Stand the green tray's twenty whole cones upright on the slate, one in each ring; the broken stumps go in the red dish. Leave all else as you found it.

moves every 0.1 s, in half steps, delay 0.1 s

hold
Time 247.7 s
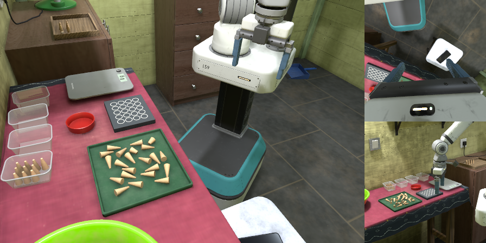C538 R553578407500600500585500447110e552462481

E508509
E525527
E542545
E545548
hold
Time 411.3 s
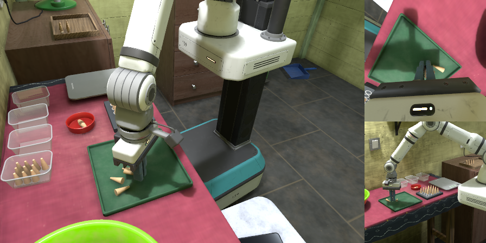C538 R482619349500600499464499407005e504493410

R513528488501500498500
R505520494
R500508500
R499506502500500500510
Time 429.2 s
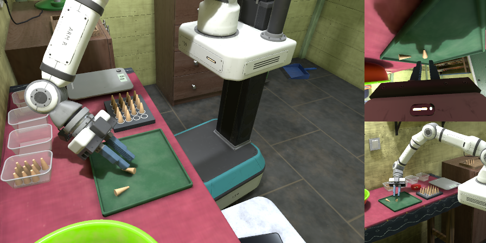C538 R474616357574564478528499596019e473512419

R502522501
R502526501
R500520500
R502514501
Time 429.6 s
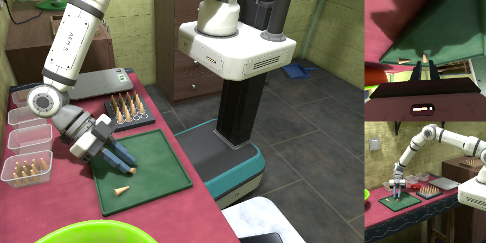C538 R475620357574564478529499596019e473514419

R500510500
R500506500
R500502500500502500490
hold
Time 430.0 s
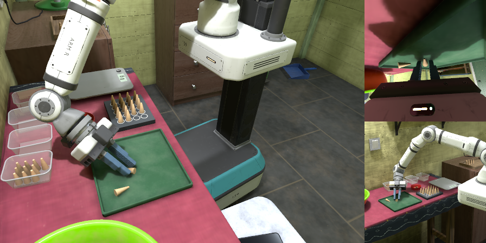C538 R475622357574564478529500596019e472516418

R500500500
hold
R500498500
R500488500
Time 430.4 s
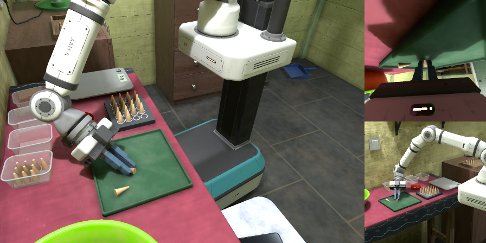C538 R475622357574564478529500596011e472516418

R502476501499502502500
R502474507496510505500
R503478515497522510500
R504482535497540521500
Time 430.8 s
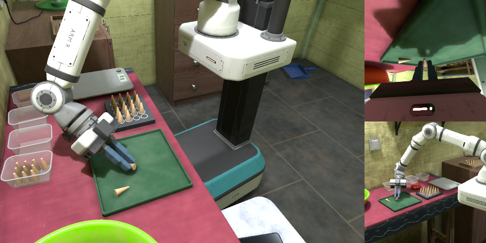C538 R475618358571565473534502594011e473511419

R507482553500554537500
R511486570508556552500
R510490577519548564500
R511494580528530571500
